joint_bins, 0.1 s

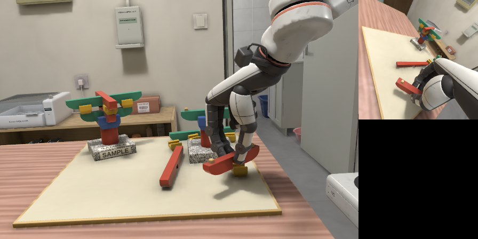R joints -36 0 108 -65 91 73, 513 164 89, 0 0 -100, 59 -81 0, 14, tips 21 48 176, 34 83 178, 9 84 178, -13 58 84, -30 58 75. Torso joints 383. Base. Camera 611 768 324, 1 -97 -25, -100 1 -6

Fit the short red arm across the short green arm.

137 118 131 134 117 109 0 128 128 128 128 128 128 128 128 128 128 128 127 128 128 127 128 128 128 128
